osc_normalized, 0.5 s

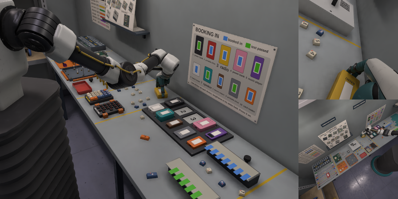R 567 -473 26, 0 0 -100, 93 37 0, 87, tips 15 -5 125, 24 99 126, 6 95 125, -10 40 66, -21 39 59. Base. Camera -613 -610 634, 86 15 -49, 17 -98 1

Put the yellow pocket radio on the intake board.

[-0.001, 0.005, 0.218, 0.003, 0.004, -0.056, -0.42, 0.002, 0.100, -0.007, 0.003, -0.060, 0.008, 0.000, -0.071, -0.012, 0.001, -0.001, -0.026, -0.002, 0.000, -0.018, 0.000, 0.000, 0.000]
